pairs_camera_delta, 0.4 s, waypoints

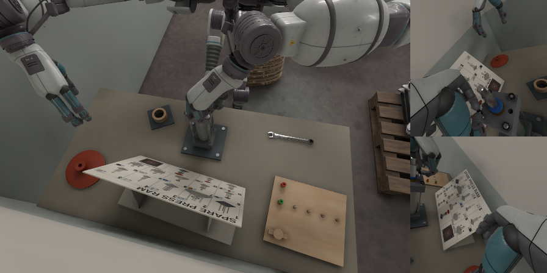R -359 -92 609, 6 44 90, 46 78 -41, 87, tips 21 4 153, 34 111 155, 10 111 155. L 4 -63 627, 5 44 90, 85 -49 19, 0, tips 24 -43 133, 27 -70 136, 9 -55 81. Base. Camera 789, -6 -44 -90

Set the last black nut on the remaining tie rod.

R: position x=+0 y=+0 z=+0 grip=-1 thumb thumb_x=+0 thumb_y=+0 thumb_z=+0 index index_x=+0 index_y=+0 index_z=+0 middle middle_x=+0 middle_y=+1 middle_z=+0 | L: position x=+2 y=+4 z=+5 rotation rx=+2.7 ry=-1.1 rz=+0.3 grip=+1 thumb thumb_x=+1 thumb_y=-4 thumb_z=-2 index index_x=+1 index_y=+4 index_z=-1 middle middle_x=+0 middle_y=+1 middle_z=+1 | base forward=+0 left=+0 turn_left=+0.0
